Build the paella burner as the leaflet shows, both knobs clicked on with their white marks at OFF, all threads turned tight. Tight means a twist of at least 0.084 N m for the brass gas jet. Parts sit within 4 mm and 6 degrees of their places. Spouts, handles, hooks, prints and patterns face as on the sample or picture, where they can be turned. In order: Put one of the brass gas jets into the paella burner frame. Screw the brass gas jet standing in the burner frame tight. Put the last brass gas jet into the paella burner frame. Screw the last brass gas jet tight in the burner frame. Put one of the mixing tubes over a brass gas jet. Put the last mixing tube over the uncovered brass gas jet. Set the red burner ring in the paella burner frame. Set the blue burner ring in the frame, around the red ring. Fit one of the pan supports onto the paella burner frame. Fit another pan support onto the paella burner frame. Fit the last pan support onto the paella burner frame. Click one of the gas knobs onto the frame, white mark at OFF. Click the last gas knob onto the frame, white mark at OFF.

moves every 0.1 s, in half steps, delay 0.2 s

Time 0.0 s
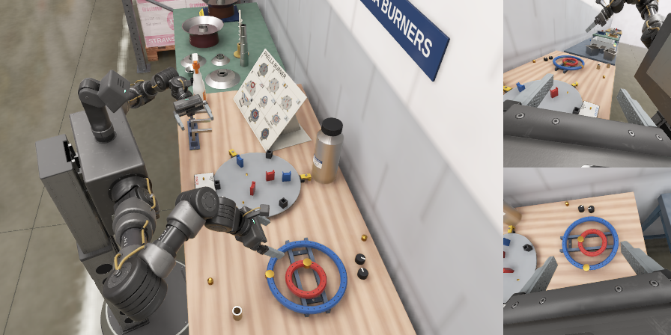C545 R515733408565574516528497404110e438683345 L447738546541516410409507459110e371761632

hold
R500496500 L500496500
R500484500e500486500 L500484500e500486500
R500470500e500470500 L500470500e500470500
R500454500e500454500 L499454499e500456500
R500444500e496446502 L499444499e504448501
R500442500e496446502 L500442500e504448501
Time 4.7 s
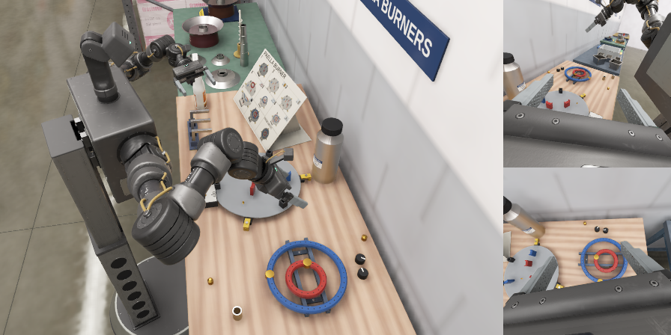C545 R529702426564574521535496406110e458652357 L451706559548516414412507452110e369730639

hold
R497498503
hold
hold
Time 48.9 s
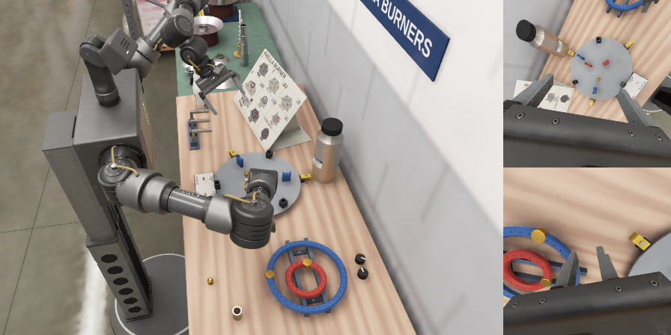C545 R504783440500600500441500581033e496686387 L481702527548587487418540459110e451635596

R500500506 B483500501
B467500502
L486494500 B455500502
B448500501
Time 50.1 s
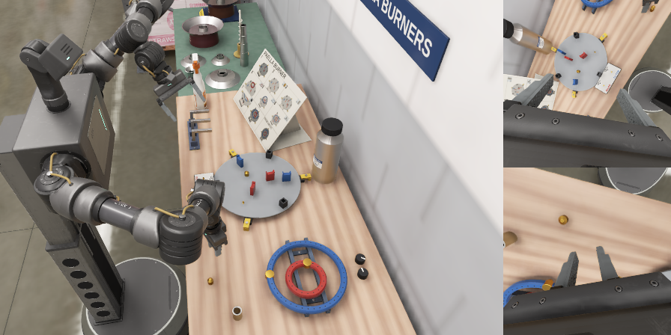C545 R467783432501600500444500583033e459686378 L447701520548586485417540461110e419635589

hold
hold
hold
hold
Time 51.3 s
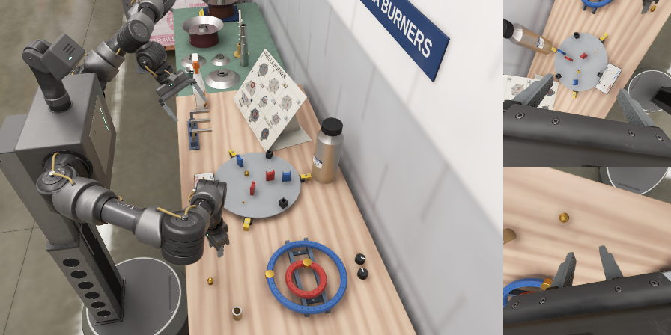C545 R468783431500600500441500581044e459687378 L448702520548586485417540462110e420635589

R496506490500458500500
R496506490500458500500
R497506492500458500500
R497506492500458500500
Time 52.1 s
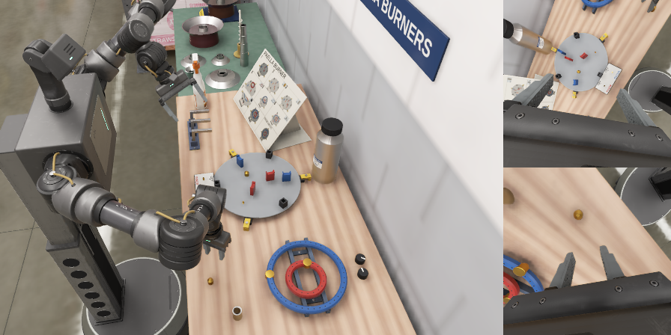C545 R467786428500600500408500540044e457687376 L448702520548587485417540462110e420635589

R497506492500456500500
R496506490500458500500
R497506492500458500500
R497506492500458500500
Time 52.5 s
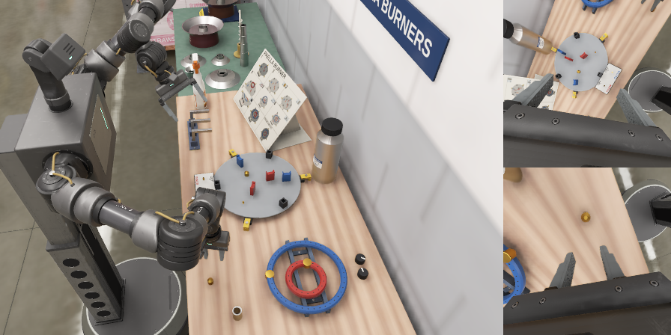C545 R466787426500600500401500512044e457687375 L448702520548587485417540462110e420635589

R497506492500458500500
R496506490500458500500
R496506490500458500500
R497506492500456500500e499496499
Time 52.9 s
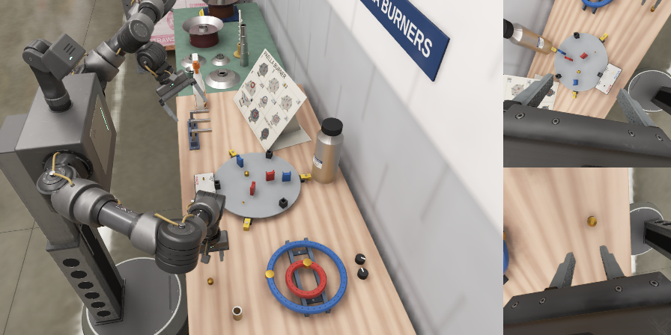C545 R465788425500600500402500482044e456688373 L448702520548587485417540462110e420635589

R497506492500456500500
R497506492500458500500
R496506490500458500500
R496508490500458500500
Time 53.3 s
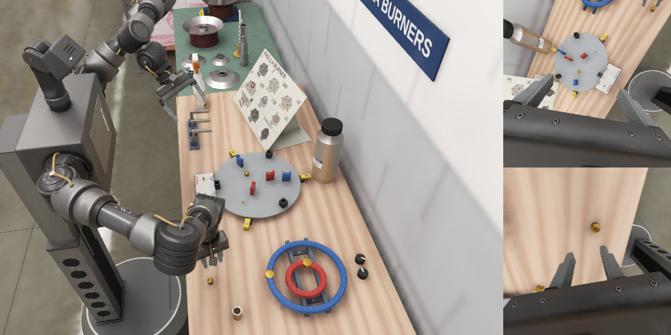C545 R465790423500600500411500454044e456687372 L448702519548587485417540462110e420635589

R497508492500458500500
R497508492500458500500
R497506492500458500500
R497506492500458500500
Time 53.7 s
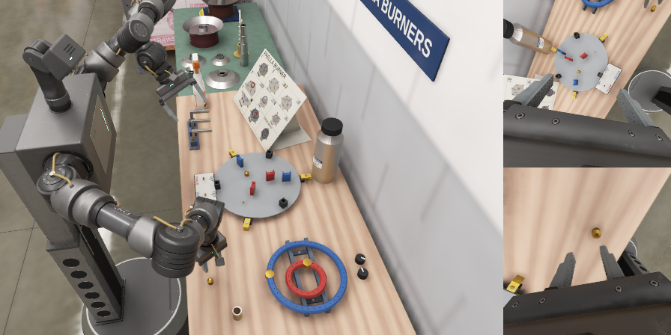C545 R464791421500600500428500431044e455688371 L448702519548587485417540462110e420635589

R497506492500458500500e494512489
R497506492500458500500e493514487
R497506492500456500500
R497508492500456500500
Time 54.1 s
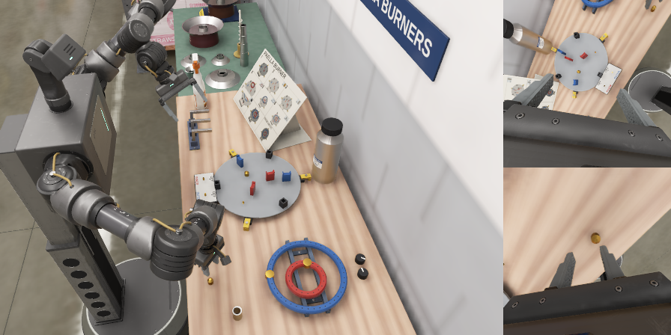C545 R463792419500600500450500413044e454689370 L448702520548587485417540462110e420635589

R497508492500458500500
R496508493500458500500
R496508493500458500500
R496508493501458499500
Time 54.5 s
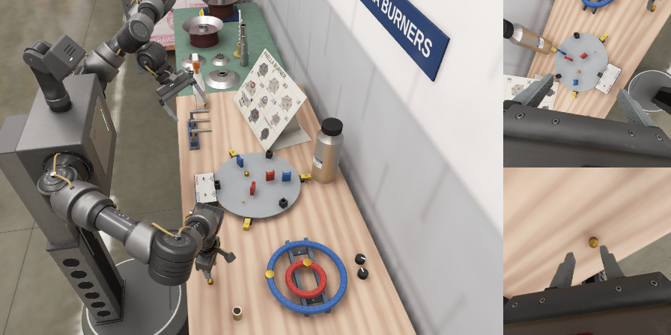C545 R463794418500600500478500402044e453691368 L448702519548587485417540462110e419635589

R498508493501458499500
R498506493500456500500
R498508493500458500500e500496497
R497508494500460500500
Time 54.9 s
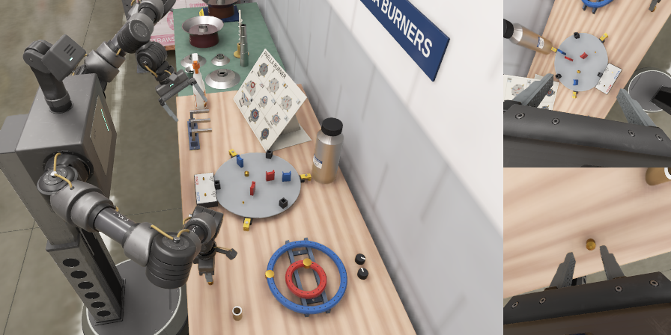C545 R462795416500600500507500400044e452692367 L448702520548587485417540462110e419635589

R498508496500464500500e497506494
R497506497500472500500e494514492
R497504497500482500500
R499502499
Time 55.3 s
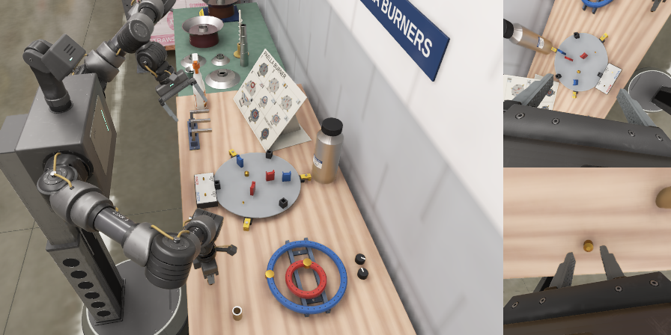C545 R462797415500600500534500406044e452692366 L448702520548587485417540462110e420635589

R501500499500496500500e497508497
R501500501
hold
hold
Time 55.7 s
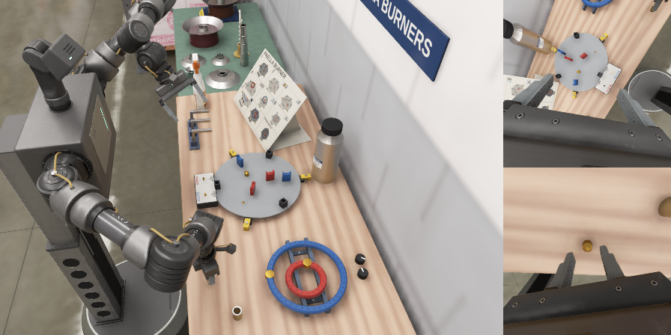C545 R462798415500600500542500409044e451694365 L448702519548587485417540462110e420635589

R499510499
R499520499
R499534499499502499500
R500540500
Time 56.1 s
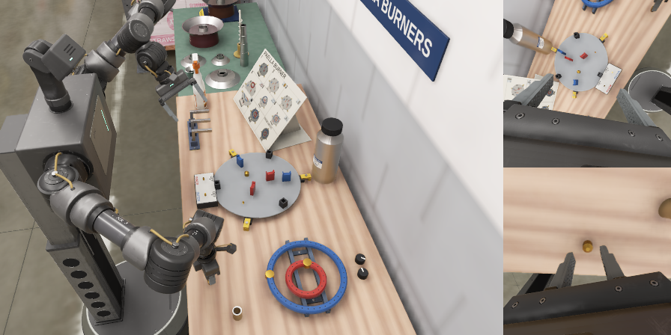C545 R462798415500600500542500409044e451695365 L448702520548587485417540462110e420635589

R500536500
R501524499
R500512500
hold
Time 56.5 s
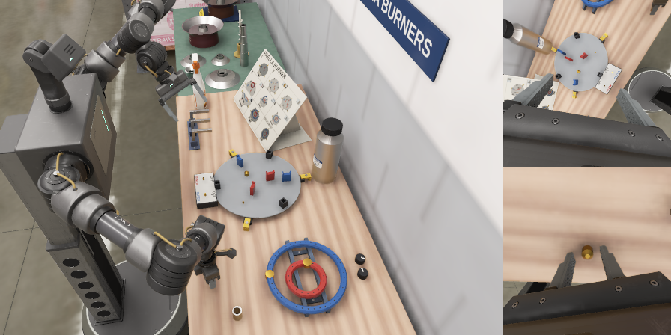C545 R462805415500600499541499409044e452700367 L448702520548587485417540462110e420635589

hold
hold
R500500500500500500460
R500500500500500500460
R500500500500500500460
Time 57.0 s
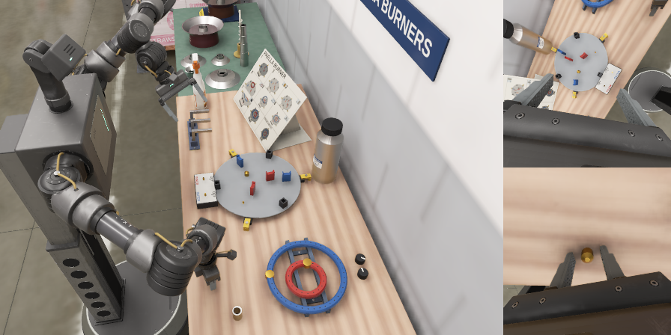C545 R462807415500600500541499409044e452701367 L448702520548587485417540462110e420635589

R499500501500500500460
hold
hold
R500496500500498500500
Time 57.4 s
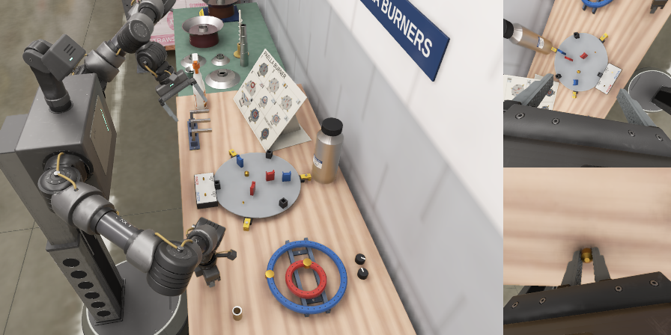C545 R462807415500600500541499409018e452701367 L448702519548587485417540462110e420635589

R502488504500496500500
R505476513500490500500
R509466528500482500500
R515462548500472500500
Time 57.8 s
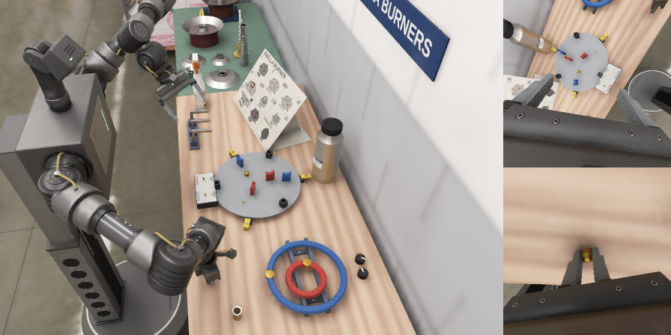C545 R462805415500600500543500410018e452700367 L448702519548587485417540462110e420635589

R520464563500466500500
R524468573500460500500e538472567
R526476577500458500500
R526480580500458500500
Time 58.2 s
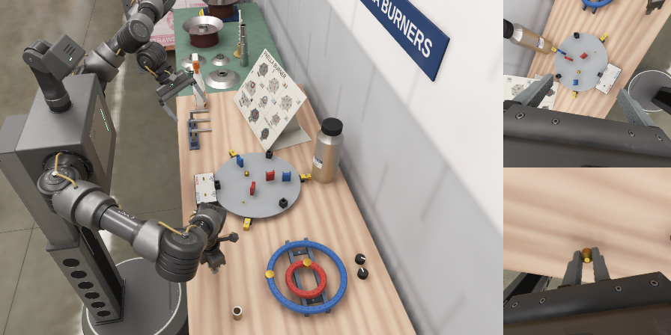C545 R465798425500600500559500420018e456696373 L448702519548587485417540462110e420635589

R526484580500460500500
R526484580500458500500
R527484581500458500500
R527486581501458499500
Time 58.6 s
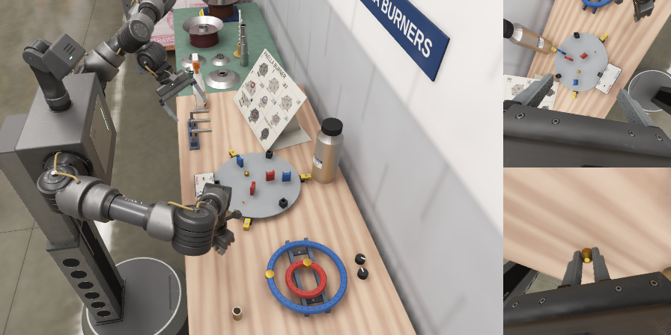C545 R470795440500600500580500440018e463692388 L448702520548587485417540462110e420635589

R527488581501458499500
R526490580500458500500
R526490580500460500500
R525492581500460500500
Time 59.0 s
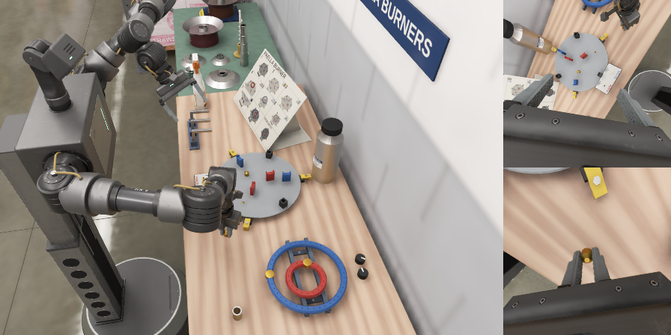C545 R476792456501600500594500465018e467691403 L448702520548587485417540462110e420635589

R527494581501460499500
R527496581501458499500e499490585
R527496581501458499500
R526498580500458500500
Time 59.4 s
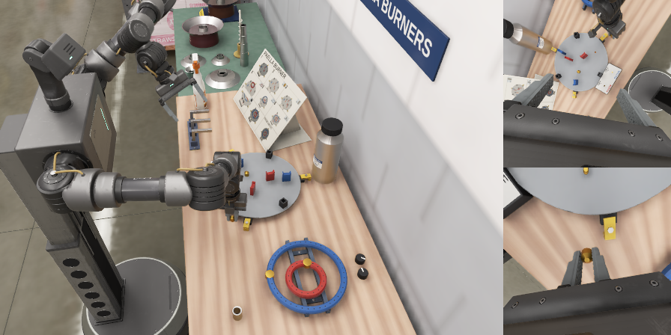C545 R481791472500600500600500492018e469690419 L448702520548587485417540462110e420635589

R527502581500458500500
R525510576500460497500
R522518570500462497500
R517520555501468499500
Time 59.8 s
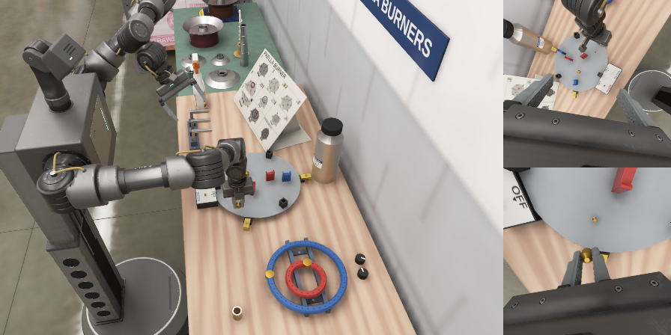C545 R486791488500600500598500521018e467689436 L448702520548587485417540462110e420635589

R514518538501476499500
R508514518501486499500
hold
hold
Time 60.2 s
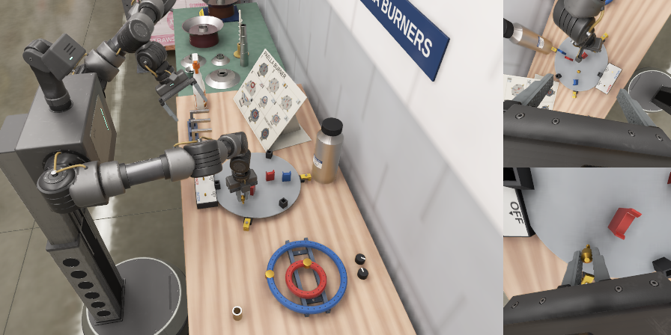C545 R490795498501600501592499540018e464692450 L448702520548587485417540462110e420635589

hold
hold
R500500500499500501500
R500504500
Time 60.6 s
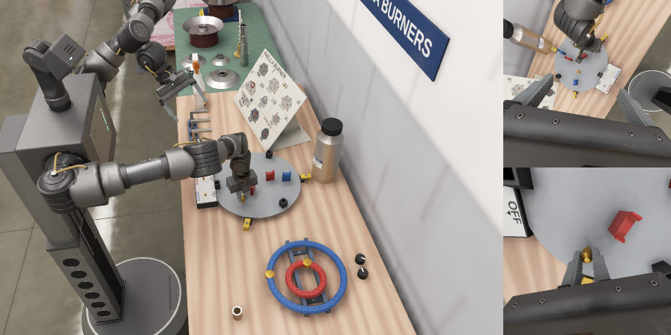C545 R490795498501600501591499541018e464693451 L448702519548587485417540462110e420635589

R500510500499502501500
R500514500
R500516500
R500516500
